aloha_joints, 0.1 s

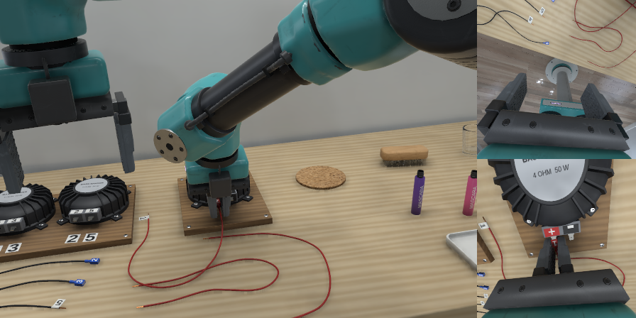R joints -22 62 71 -35 47 52, 787 2 37, 22 -3 -97, -14 -99 0, 9. L joints -17 24 103 -22 62 29, 578 197 238, 0 0 -100, 0 -100 0, 94. Camera 143 160 412, 87 -27 -40, -32 -95 -5
[-0.299, 0.412, 1.792, -0.380, 1.076, 0.504, 1.00, -0.378, 1.088, 1.243, -0.606, 0.828, 0.902, 0.09]

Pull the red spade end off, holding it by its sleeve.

[-0.299, 0.412, 1.792, -0.380, 1.076, 0.504, 1.00, -0.382, 1.077, 1.271, -0.604, 0.828, 0.914, 0.00]
